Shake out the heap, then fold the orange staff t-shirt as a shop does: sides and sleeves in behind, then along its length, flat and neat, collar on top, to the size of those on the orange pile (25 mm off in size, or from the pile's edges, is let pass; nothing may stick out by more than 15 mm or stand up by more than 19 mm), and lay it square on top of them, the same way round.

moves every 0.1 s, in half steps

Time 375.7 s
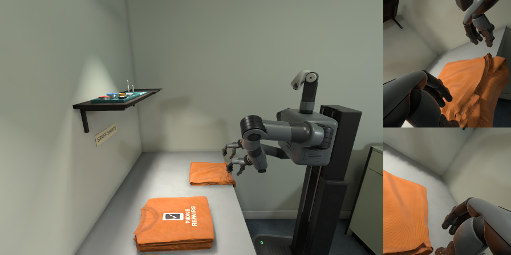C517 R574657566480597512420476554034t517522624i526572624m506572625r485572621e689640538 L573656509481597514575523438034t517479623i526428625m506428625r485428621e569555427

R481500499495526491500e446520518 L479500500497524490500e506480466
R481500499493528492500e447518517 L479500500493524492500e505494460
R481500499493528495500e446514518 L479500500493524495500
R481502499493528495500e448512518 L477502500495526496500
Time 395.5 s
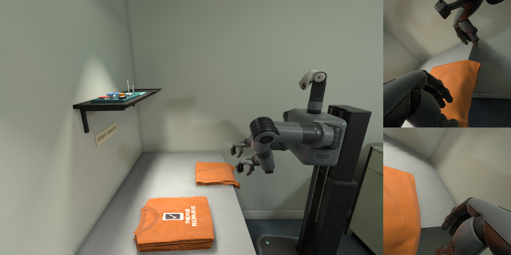C517 R591657571487598512429482568030t517524623i526570625m506570624r485570621e701631568 L590657508489598514564518426030t517477623i526430625m506430624r485430621e577557422

R467498498500498500500 L471500498 B485500495
R467500498 L469500499500498500500 B485500495
R465500499 L467500498 B484500495
R462500499500498500500e459510510 L467500498500498500500 B484500495
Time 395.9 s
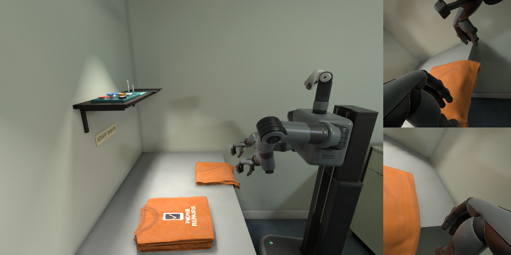C517 R591657571487598512429482569030t517524623i526570625m506570624r485570621e701634568 L590657508489598513564517425030t517477623i526430625m506430624r485430621e584556420

R461498497 L467500498 B483500495
R462498499500498500500 L465498499500498500500 B483500495
R462500499500498500500 L465498499e502494496 B483500495
R461500497500498500500 L467500498500498500500e502492499 B484500495
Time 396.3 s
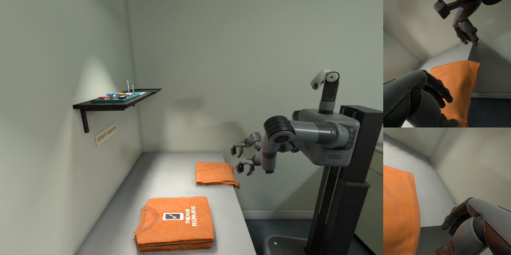C517 R591657571488598512429483568030t517524623i526570625m506570624r485570621e700636568 L590657508489598513564517425030t517477623i526430625m506430624r485430621e591555419

R460500498500498500500 L465500499 B483500495
R461500500500498500500 L465500499500498500500 B483500495
R464498498501498502500 L467500498501498502500 B484500495
R464498498501498502500 L468498497501498502500 B484500495
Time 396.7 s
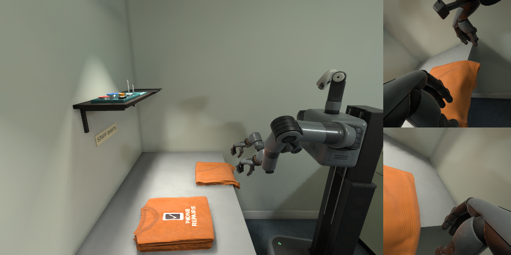C517 R591657571487598513429482568030t517524623i526570625m506570624r485570621e700638567 L590657509488598514564518425030t517477623i526430625m506430624r485430621e597555417

R464500498500498500500 L468498497500498500500 B485500495
R464500498500498500500 L468500497500498500500e501494497 B485500495
R467498498500498500500 L469502499500498500500 B486500496
R468498497500498500500 L472500500500498500500 B486500496
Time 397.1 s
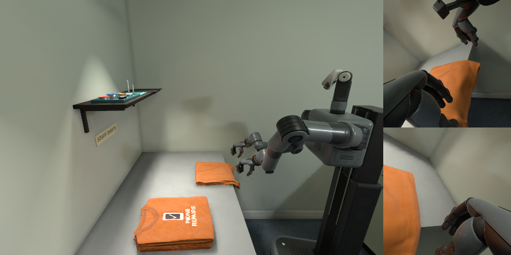C517 R591657571488598513429483568030t517524623i526570625m506570624r485570621e700638565 L590657509489598513564518425030t517477623i526430625m506430624r485430621e603554417

R471500498500498500500 L476498498500498500500 B487500496
R471500498 L475500496500498500500 B488500496
R474498499499498503500 L477500497500498500500 B489500497
R476500498 L478500499 B490500497
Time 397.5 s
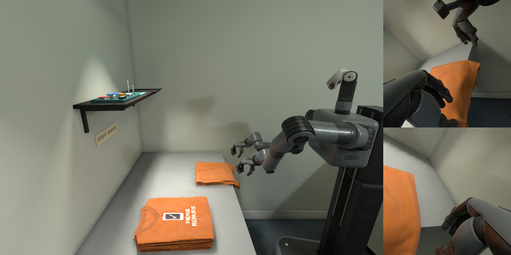C517 R591657571487598512429482568030t517524623i526570625m506570624r485570621e700638564 L590657508489598513564518426030t517477623i526430625m506430624r485430621e607555416

R479500496500498500500e481496507 L480500498500498500500 B491500497
R482500497 L485500497 B493500498
R483500498500498500500 L487500498 B494500499
R485500497 L487500498500498500500 B495500499
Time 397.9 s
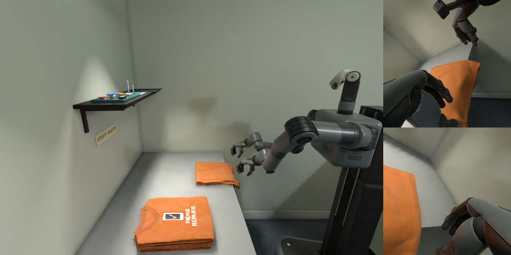C517 R591657571487598512429483568030t517524623i526570625m506570624r485570621e700637564 L590657508489598513565517426030t517477623i526430625m506430624r485430621e610555415

R489500497 L491500496 B496500499
R495500499 L495500499 B497500499
R497498499 L497500499
R497498499
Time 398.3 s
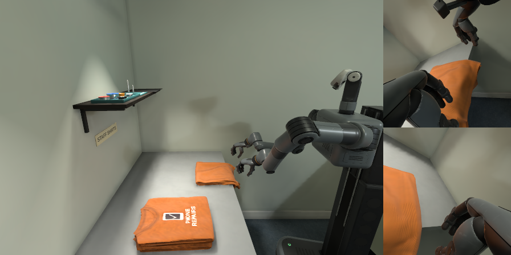C517 R591657570487598512429482568030t517524623i526570625m506570624r485570621e701637564 L590657508488598513565518426030t517477623i526430625m506430624r485430621e611555415

R497500499
hold
hold
hold
hold
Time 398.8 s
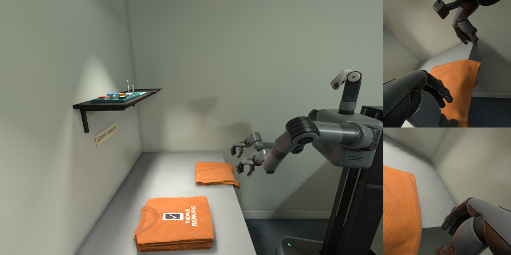C517 R591657570487598512429482568030t517524623i526570625m506570624r485570621e700637564 L590657508488598513565517426030t517477623i526430625m506430624r485430621e611555415

R500498500 L500498500
Re497512502 Le503500498
Re492522502 Le505502497
Re490530503 Le507502496
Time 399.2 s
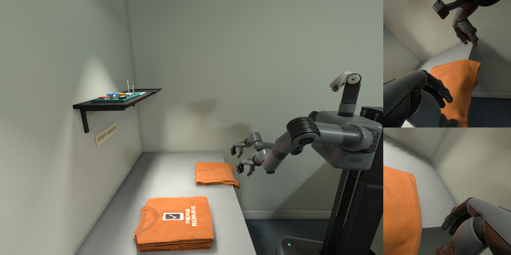C517 R591657570487598512429482568030t517524623i526570625m506570624r485570621e699640564 L590656508488598513565518426030t517477623i526430625m506430624r485430621e612555415

Re489530504 Le510502497
Re489532504 Le510504497
Re488530503 Le510504497
R500500500e488526503 L500500500e508504498
